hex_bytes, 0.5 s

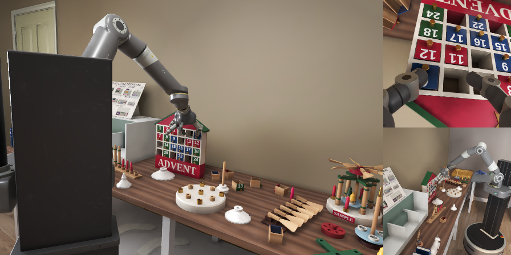R 4 249 1328, 22 76 61, -94 1 34, 53, tips 0 -39 175, 30 125 157, 0 37 178, -30 124 157. Base. Camera 517, 1 16 99, 100 -5 0

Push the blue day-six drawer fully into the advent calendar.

7C47F383A800800800A468007F480D800800800800800800800800800800800800
